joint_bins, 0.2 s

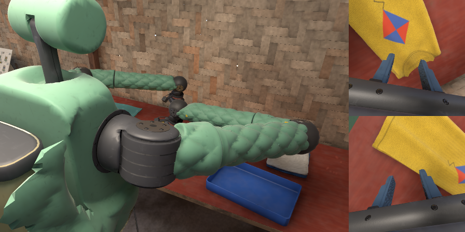R joints 76 38 -94 121 -107 70 -58, 608 -7 906, 2 26 -97, 62 76 21, 48. L joints 78 28 -89 86 71 -92 20, 867 101 906, 5 19 -98, 62 76 18, 48. Torso joints 734. Base. Camera -312 -506 1644, 78 40 -49, 45 -89 0

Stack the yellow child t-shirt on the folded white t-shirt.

129 123 130 120 131 135 148 112 128 138 129 140 131 133 107 112 128 128 128 128
